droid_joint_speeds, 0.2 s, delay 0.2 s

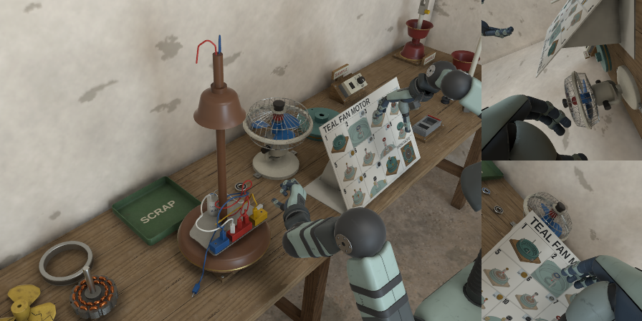R joints 170 19 31 76 59 -49 -41, 500 -242 313, 0 0 -100, 100 0 0, 81, tips 13 -10 103, 18 89 104, 3 90 105, -11 90 102. L joints 157 2 0 121 -42 40 -90, 579 86 166, 92 4 -39, -21 89 -41, 33, tips 13 -16 105, 20 -62 105, 6 -62 105, -8 -34 55. Torso joints 475. Camera -159 769 1060, 63 -47 -61, -60 -80 0

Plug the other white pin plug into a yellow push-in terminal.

[0.00, 0.00, 0.00, 0.00, 0.00, 0.00, 0.00, 0.00, 0.000, 0.000, 0.000, 0.000, 0.000, 0.000, 0.000, 0.000, 0.000, 0.000, 0.000, 0.000, -0.20, -0.21, 0.40, -0.58, 1.20, -0.41, 1.49, 0.58, 0.000, 0.000, 0.000, 0.000, 0.000, 0.000, 0.000, 0.000, 0.000, 0.000, 0.000, 0.000, 0.000]
